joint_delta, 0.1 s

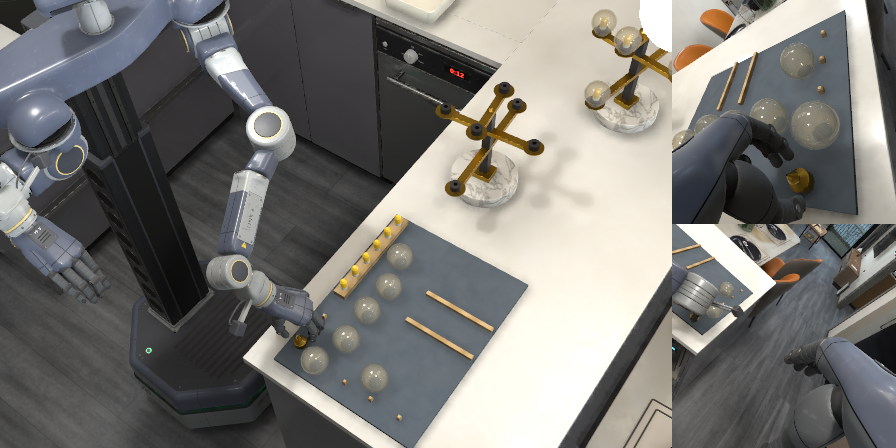R joints 91 86 -37 111 99 -104 12, 342 -371 392, 1 0 -100, 99 15 1, 96, tips 15 -12 123, 21 106 124, 4 106 125, -13 107 122, -28 104 102. L joints -24 76 -99 37 51 -81 105, 576 -104 48, 0 0 -100, -83 -56 0, 38, tips 15 -20 125, 24 -73 126, 6 -74 125, -10 -40 67, -22 -39 60. Torso joints 703. Base. Camera 1290 -645 1614, -43 41 -80, 76 64 -8

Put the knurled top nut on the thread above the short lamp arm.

R500501501500501500501500 L486485483471507526505499t500500500i500500500m500500500r500500499l500501499 B500500500
